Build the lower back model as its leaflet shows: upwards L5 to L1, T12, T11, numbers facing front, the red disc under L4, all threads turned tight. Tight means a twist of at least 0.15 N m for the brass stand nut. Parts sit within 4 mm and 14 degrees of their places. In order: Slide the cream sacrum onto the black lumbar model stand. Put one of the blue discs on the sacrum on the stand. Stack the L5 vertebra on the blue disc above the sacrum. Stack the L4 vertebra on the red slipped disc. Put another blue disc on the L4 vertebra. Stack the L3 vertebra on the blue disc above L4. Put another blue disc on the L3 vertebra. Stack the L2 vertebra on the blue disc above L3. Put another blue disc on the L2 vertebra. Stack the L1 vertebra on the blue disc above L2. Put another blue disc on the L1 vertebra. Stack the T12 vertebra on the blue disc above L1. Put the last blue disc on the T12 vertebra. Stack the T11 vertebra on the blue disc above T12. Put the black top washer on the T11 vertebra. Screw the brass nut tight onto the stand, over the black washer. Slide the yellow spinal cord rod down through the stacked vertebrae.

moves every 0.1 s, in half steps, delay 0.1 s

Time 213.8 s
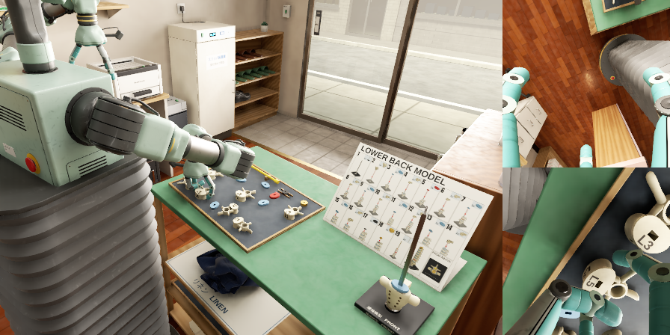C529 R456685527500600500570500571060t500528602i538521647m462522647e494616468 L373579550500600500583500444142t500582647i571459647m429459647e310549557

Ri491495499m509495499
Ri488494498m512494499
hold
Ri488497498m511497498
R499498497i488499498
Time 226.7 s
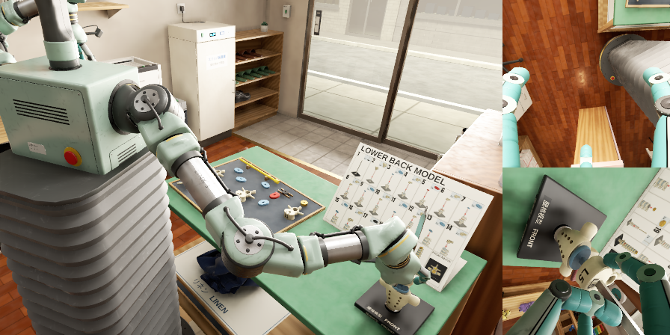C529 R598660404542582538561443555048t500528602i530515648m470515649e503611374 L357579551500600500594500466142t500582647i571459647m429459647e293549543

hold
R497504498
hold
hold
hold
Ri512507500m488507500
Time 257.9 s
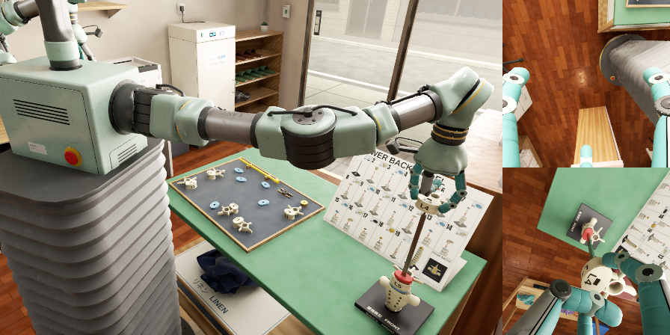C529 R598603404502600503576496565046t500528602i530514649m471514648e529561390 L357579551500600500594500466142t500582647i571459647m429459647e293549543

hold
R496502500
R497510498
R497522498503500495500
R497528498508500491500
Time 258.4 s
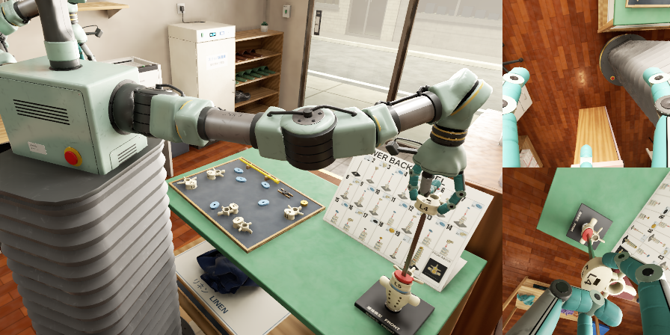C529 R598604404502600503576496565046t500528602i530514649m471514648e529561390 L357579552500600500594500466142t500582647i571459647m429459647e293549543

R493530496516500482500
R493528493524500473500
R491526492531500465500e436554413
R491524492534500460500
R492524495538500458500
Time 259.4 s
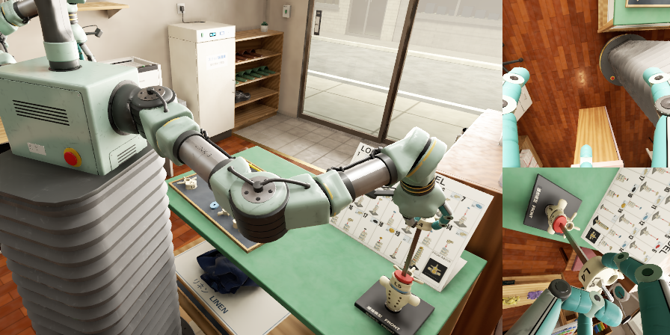C529 R597617404540585534564447555045t500528602i529514649m471514648e509582367 L356579551500600500594500466142t500582647i571459647m429459647e293549543

R497622501
R497630501
R498630499e487576520
R498624499e490574524
R498604499
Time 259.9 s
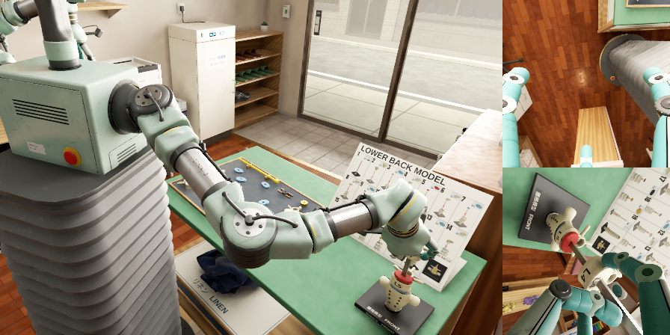C529 R597641404542583537563444554045t500528602i529513649m471514648e504597368 L357579552500600500594500466142t500582647i571459647m429459647e293549543

R497580501
R497554501
R497532501
hold
R498504499
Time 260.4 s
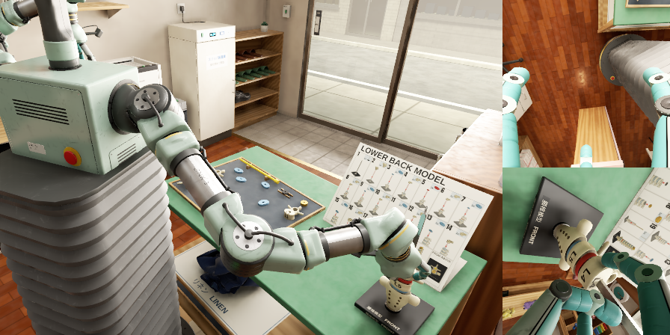C529 R597655404542583537563444554045t500528602i529513649m471513648e503606371 L357579551500600500594500466142t500582647i571459647m429459647e293549543

hold
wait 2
Ri511507500m489507500
Ri512507500m488507500
Ri512507500m488507500
Ri508506499m492505499
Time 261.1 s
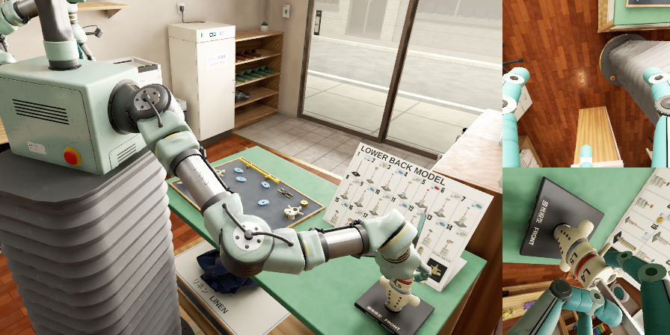C529 R597655404542583537563444554055t500528602i535517649m465518649e503607371 L357579551500600500594500466142t500582647i571459647m429459647e293549543

Ri502503499m498503499
Ri499502499m501501499
Ri497500499m503501499
Ri498500499
hold
hold
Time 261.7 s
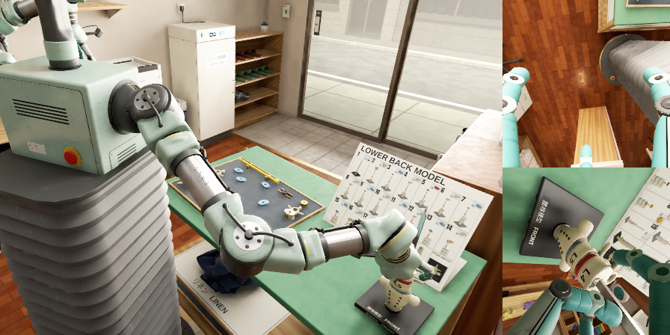C529 R597656404542583537563444554062t500528602i539522647m461523647e503607371 L357579551500600500594500466142t500582647i571459647m429459647e293549543

R489492491
R480486483
R462474467
R446462455
R428448446499496502500e437480449
R418436449498492503500
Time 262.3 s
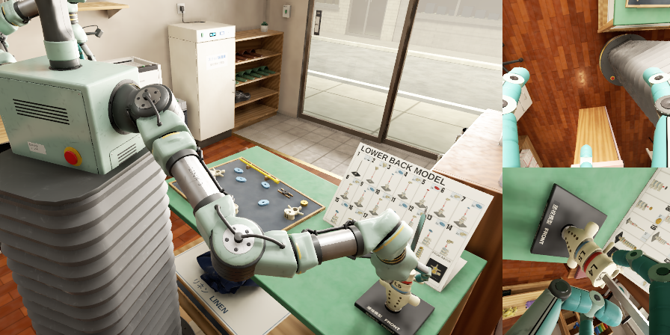C529 R592652399542583536563444554062t500528602i539522647m461523647e499606368 L357579552500600500594500466142t500582647i571459647m429459647e293549543

R420426488492476509500
R429422534484458514500
R442422589476438520500
R453422629469426523500e588390522
R458426651463418522500e611392548
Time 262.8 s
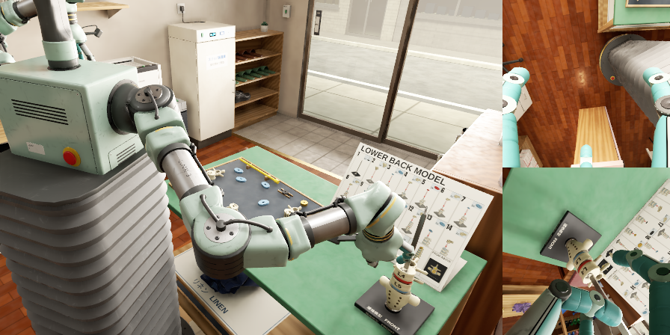C529 R578639402528589537553453571062t500528602i539522647m461523647e493595360 L356579551500600500594500466142t500582647i571459647m429459647e293549543

R460428659461414518500e621400571
R463432654459408512500e619412586
R463438647462404507500e614424597
R464446640466398502500e602444601
R464452638469396497500e595458609
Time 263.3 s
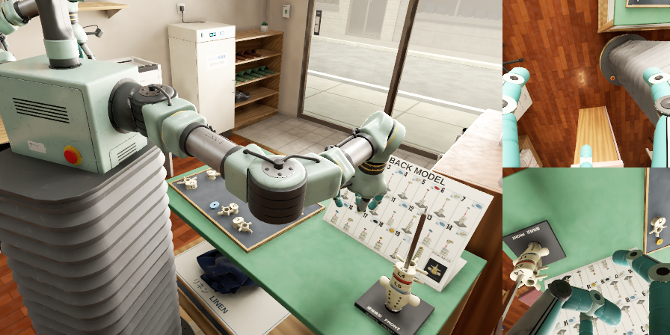C529 R571626431502598520505479598062t500528602i539522647m461523647e514576371 L357579552500600500594500466142t500582647i571459647m429459647e293548543

R464454638473394495500e587472610
R462458637475392491500e576480616
R455466637480392490500
R446474636487390490500
R436484637494390494500
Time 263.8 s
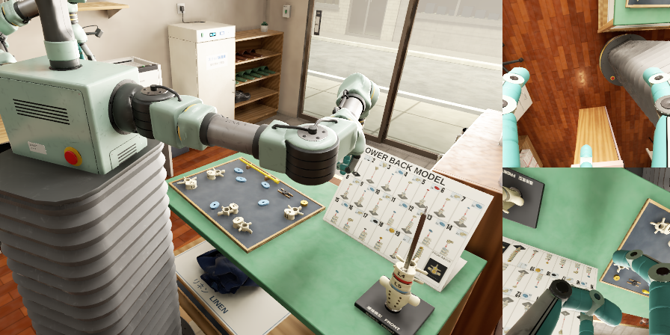C529 R564619457498600502439497579062t500528602i539522647m461523647e531570392 L357579552500600500594500466142t500582647i571459647m429459647e293549543

R430490635498390496500
R424496637500390500500
R422498637500390500500
R415502633502390501500
R410508626501388503500
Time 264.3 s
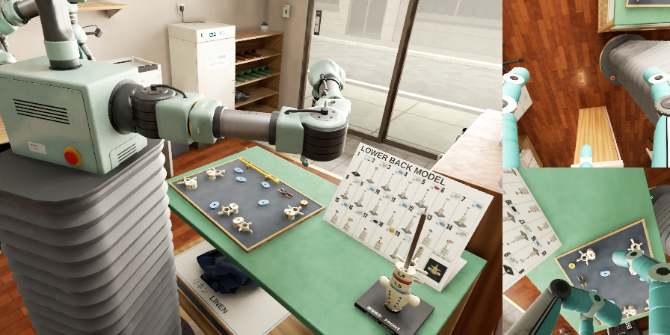C529 R551618483500600499402500518062t500528602i539522647m461523647e539569412 L356579551500600500594500466142t500582647i571459647m429459647e293549543

R400516612501388503500
R391524599500388504500
R383530590499390506500e507508610
R380534583497390508500
R378536579496390507500
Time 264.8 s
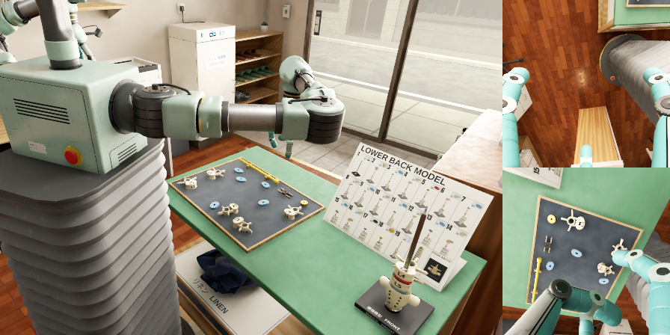C529 R532622504498600498415497447062t500528602i539522647m461523647e542570434 L356579552500600500594500466142t500582647i571459647m429459647e293549543

R374540574493390507500
R375548561489390507500
R375558545483392508500
R378568526477392507500
R379576512474394505500
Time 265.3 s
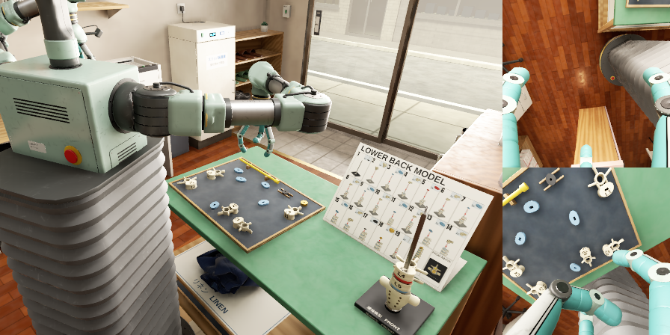C529 R509631517497599488472488405062t500528602i539522647m461523647e540574457 L356579552500600500594500466142t500582647i571459647m429459647e293548543

R379582502469394500500
R380588496467394496500
R386596495466394491500
R392606496467396484500
R401618497467398477500
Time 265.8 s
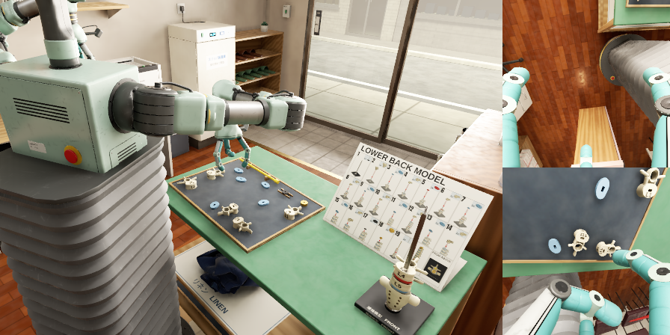C529 R487648517514595471539468414062t500528602i539522647m461523647e529584482 L356579552500600500594500466142t500582647i571459647m429459647e293548543

R408626497469400474500
R420626495473410471500
R433620494479422473500e375582576
R455598493487444480500
R473572495494466487500
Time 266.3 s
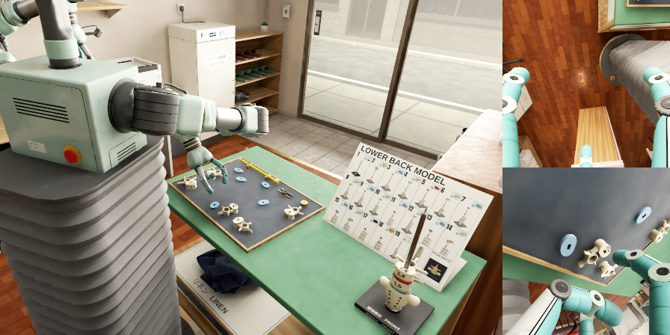C529 R471671517548583471572444458062t500528602i539522647m461523647e506601503 L356579552500600500594500466142t500582647i571459647m429459647e293548543

R489540495
R498520496
hold
hold
hold
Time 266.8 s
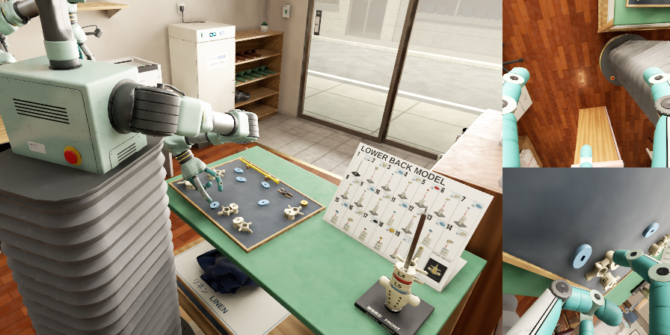C529 R469679517554581475573441466062t500528602i539522647m461523647e498607506 L356579552500600500594500466142t500582647i571459647m429459647e293549543

hold
hold
hold
R504498498
hold
R504498498
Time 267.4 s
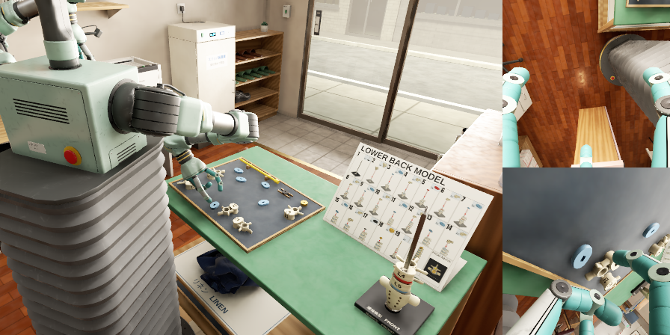C529 R469679517554581475573441466062t500528602i539522647m461523647e499607505 L356579552500600500594500466142t500582647i571459647m429459647e293549543

hold
hold
R502508497
R502520497
R502538497500498500500
R504548498
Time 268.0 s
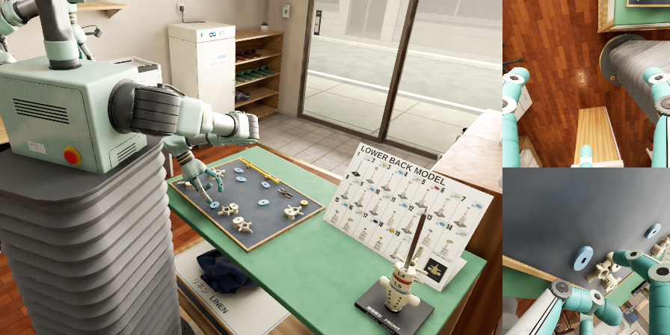C529 R470681516554581475573441466062t500528602i539522647m461523647e499608505 L356579552500600500594500466142t500582647i571459647m429459647e293549543

R502548497
R501538498
R501524498
hold
hold
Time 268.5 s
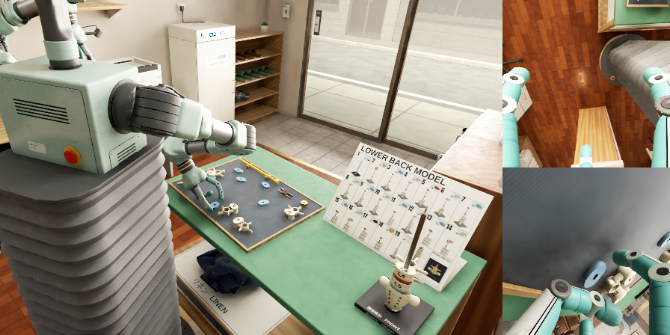C529 R470689517554580476573441467062t500528602i539522647m461523647e497616502 L356579552500600500594500466142t500582647i571459647m429459647e293549543

hold
hold
Ri490495500m509494500
Ri491495501m509494501
Ri491495501m509494501
Ri491495500m509495500
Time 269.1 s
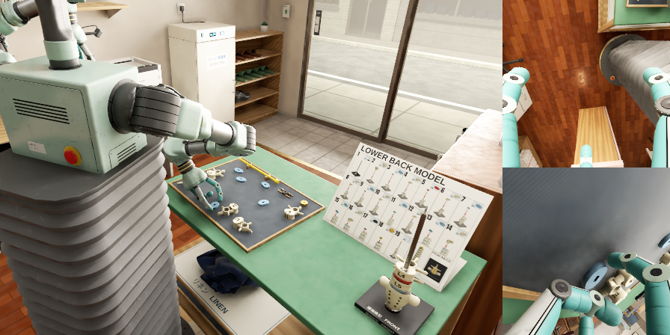C529 R470689517554581476574441467052t500528602i532518647m468518648e497616501 L356579552500600500594500466142t500582647i571459647m429459647e293549543

Ri490494499m510494499
Ri490494499m511494499
R499498497i490494499m511494499
Ri489494498m511494498
Ri488494497m511494497
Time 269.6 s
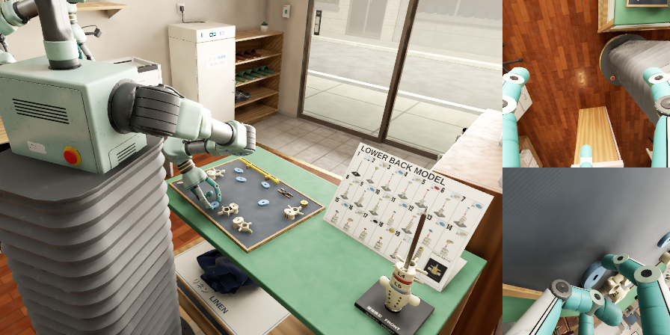C529 R470689517554580476573441467044t500528602i527515649m473515649e497616501 L356579552500600500594500466142t500582647i571459647m429459647e293549543

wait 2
R499488497
R499472497
R499446494499508502500
R501426491500518500500
R497422482498542499500
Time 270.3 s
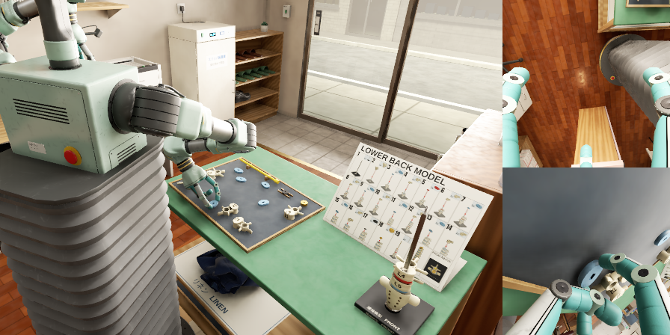C529 R470686516554581476573441467041t500528602i526511649m473512649e497613503 L356579552500600500594500466142t500582647i571459647m429459647e293549543

R496428472497564498500e523432519
R495438462494586499500
R498444454493600500500
R498446450493606500500
R498448447493610500500
